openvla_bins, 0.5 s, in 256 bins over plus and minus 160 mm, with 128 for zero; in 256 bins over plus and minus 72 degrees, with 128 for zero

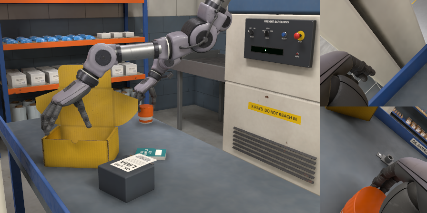R -67 6 1689, 1 97 26, -86 14 -50, 60, tips 16 6 124, 24 81 125, 5 81 124, -12 43 56, -28 41 50. L -263 57 1068, 1 97 26, 94 -10 33, 96, tips 15 12 123, 26 -105 124, 5 -106 125, -16 -106 122, -40 -102 103. Base. Camera 505, -1 -97 -26

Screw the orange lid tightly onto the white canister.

127 128 128 129 187 144 119 128 128 128 128 128 128 128 128 128 128 128 128 128 128 128 128 128 128 128 128 128 255 128 128 128 128 128 128 128 128 128 128 128 128 128 128 128 128 128 128
